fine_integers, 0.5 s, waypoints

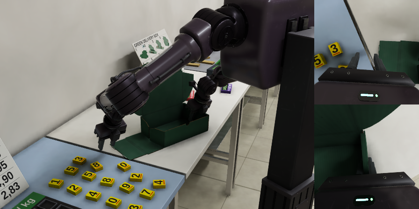R 466 -102 23, 41 -2 -91, -4 -100 0, 9. L 472 355 48, 42 -2 -91, -4 -100 0, 44. Base. Camera -627 982 783, 71 -57 -41, -62 -78 0
46643,-10234,2312,30622,-557,6546,876,47217,35540,4802,30559,-618,6729,4356,0,0,0

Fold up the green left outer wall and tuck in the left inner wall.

46678,-10169,2262,30621,-596,6733,0,46848,35370,4793,30564,-617,6718,4356,5,-1,-2
